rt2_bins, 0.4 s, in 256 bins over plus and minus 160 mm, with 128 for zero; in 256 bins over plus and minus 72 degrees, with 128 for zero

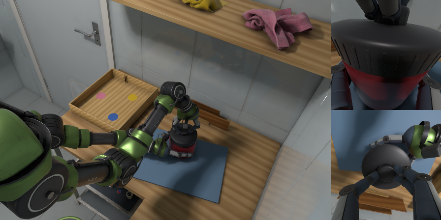R 686 -214 148, -1 2 -100, -56 83 2, 28, tips 0 -22 144, 12 24 146, -12 22 146. L 683 -215 52, 87 -44 -24, -45 -89 0, 119, tips 0 69 147, 12 -67 147, -12 -67 147. Base. Camera 40 -580 1071, 54 40 -74, 63 -77 5

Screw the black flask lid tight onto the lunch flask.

0 128 128 128 128 128 66 228 128 128 128 128 128 128 128 128 128 128 128 128 128 128 128 45 128 128 128 128 128 128 128 128 128 128 128 128
